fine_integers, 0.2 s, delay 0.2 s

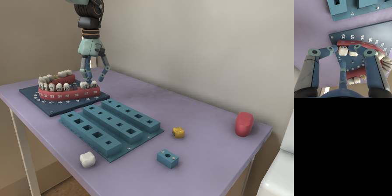R 509 147 84, -1 0 -100, -73 68 1, 43, tips 0 -25 147, 21 12 147, -34 20 147. Base. Camera 94 -510 335, 68 62 -40, 68 -73 4
50854,14719,8423,12571,-28698,-109,4300,0,-2468,14651,2110,1217,14689,-3425,1962,14689,0,0,0

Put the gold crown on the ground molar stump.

51116,10069,11368,9443,-29910,-114,4280,0,-2466,14656,2145,1224,14701,-3431,1976,14682,-10,-8,1
